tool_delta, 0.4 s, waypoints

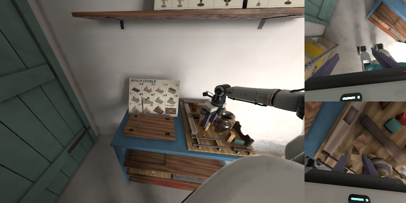R 379 525 481, -1 100 0, 91 1 41, 52. L -318 253 -21, 0 100 0, 84 0 55, 128. Base. Head -33 35. Camera 601, 0 58 82, 100 0 0

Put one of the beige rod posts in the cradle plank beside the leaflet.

R500500500500500500448 B500500500
